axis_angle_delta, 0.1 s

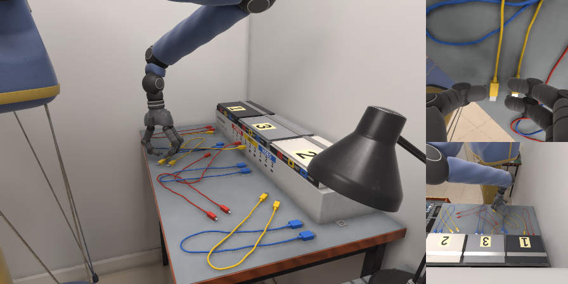R 456 -214 29, -3 -13 -99, 39 -91 11, 25, tips 0 -25 158, 15 23 160, -15 23 160. Camera -112 -1038 464, 66 66 -36, 70 -71 -1

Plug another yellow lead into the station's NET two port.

position: 0.0 0.0 -0.3; rotation: 0.64 0.02 -0.77 0.2; gripper: 2.5; thumb: 0.0 0.1 0.0; index: 0.0 -0.1 0.0; middle: 0.0 0.0 0.0
